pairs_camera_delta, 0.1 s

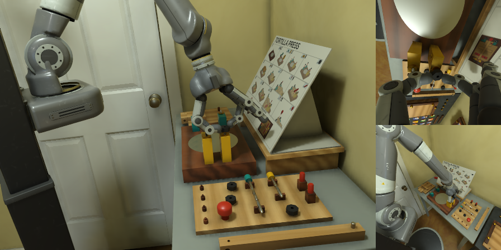R 106 10 805, 35 92 19, 93 -37 9, 18, tips 0 -24 158, 30 108 171, 0 17 159, -30 99 175. Base. Camera 461, -11 -93 -36

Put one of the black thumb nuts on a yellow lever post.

position x=-1 y=+0 z=+0 rotation rx=+2.3 ry=-1.6 rz=+3.2 grip=-15 thumb thumb_x=+0 thumb_y=+3 thumb_z=-2 index index_x=+0 index_y=+0 index_z=+1 middle middle_x=+0 middle_y=-6 middle_z=-2 ring ring_x=+0 ring_y=+0 ring_z=+0
